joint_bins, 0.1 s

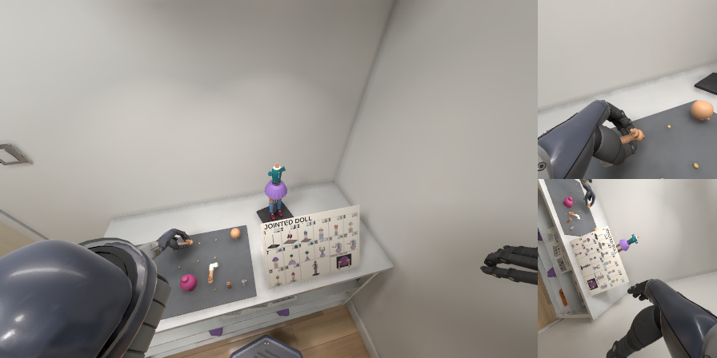R joints 91 66 -45 114 98 -101 -49, 357 -362 495, 30 -17 -94, 51 86 0, 96, tips 15 -12 123, 21 106 124, 4 106 125, -13 107 122, -28 104 102. L joints 106 62 -133 62 5 19 97, 348 525 89, 33 -36 -87, -82 -56 -8, 12, tips 15 -32 124, 23 -59 125, 6 -59 126, -10 -43 56, -22 -42 51. Torso joints 721. Base. Camera 108 31 849, 69 27 -68, 36 -93 0

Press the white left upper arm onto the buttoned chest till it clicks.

128 127 128 128 128 128 128 255 128 128 128 128 128 128 128 128 128 128 128 128 128 128 128 127 129 130 138 132 120 111 0 128 128 128 128 128 128 128 128 128 128 128 128 128 128 128 129 128 128 128
